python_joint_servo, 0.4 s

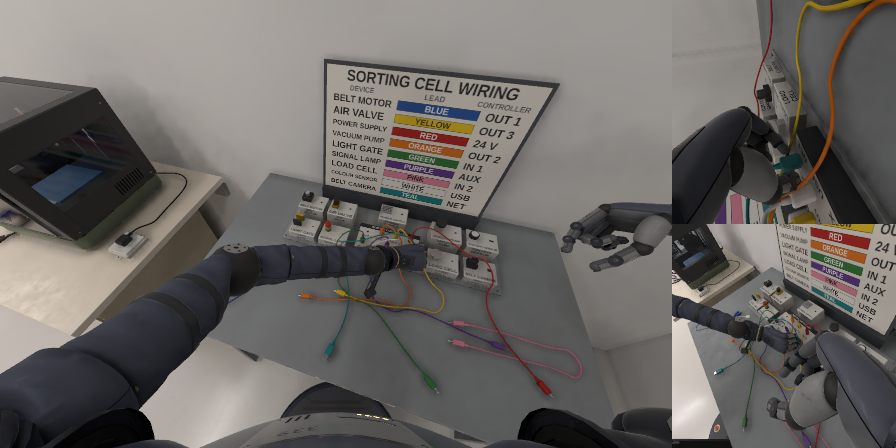R joints 37 108 -51 101 154 -71 -19, 340 -412 1156, -41 64 -65, 91 35 -22, 16, tips 15 25 124, 15 68 125, 6 44 74, -10 40 66, -21 39 60. L joints 56 -3 -101 63 6 -12 -5, 535 -236 857, 76 -29 -58, 35 94 -1, 13, tips 14 -28 124, 15 -68 126, 7 -44 70, -10 -40 62, -22 -39 58. Torso joints 789. Base. Head 0 50. Camera 126 -1 1496, 64 0 -77, 0 -100 0
right.servo_j([0.650, 1.890, -0.887, 1.756, 2.682, -1.234, -0.334])
right.gripper.move(0.016)
right.move_thumb(0.015, 0.025, 0.124)
right.move_index(0.015, 0.068, 0.125)
right.move_middle(0.006, 0.044, 0.074)
right.move_ring(-0.010, 0.040, 0.066)
right.move_little(-0.021, 0.039, 0.060)
left.servo_j([0.985, -0.060, -1.763, 1.094, 0.103, -0.207, -0.092])
left.gripper.move(0.013)
left.move_thumb(0.014, -0.028, 0.124)
left.move_index(0.015, -0.068, 0.126)
left.move_middle(0.007, -0.044, 0.070)
left.move_ring(-0.010, -0.040, 0.062)
left.move_little(-0.022, -0.039, 0.058)
torso.move(0.789)
base.move(0.000, 0.000, 0.000)
head.move(0.000, 0.881)

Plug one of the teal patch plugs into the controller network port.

right.servo_j([0.650, 1.891, -0.886, 1.759, 2.681, -1.232, -0.332])
right.move_thumb(0.015, 0.025, 0.125)
left.servo_j([0.988, -0.031, -1.756, 1.164, 0.100, -0.247, -0.093])
left.gripper.move(0.019)
left.move_thumb(0.015, -0.022, 0.124)
left.move_middle(0.006, -0.043, 0.073)
left.move_ring(-0.010, -0.040, 0.066)
left.move_little(-0.022, -0.039, 0.060)
base.move(0.000, 0.000, -0.001)
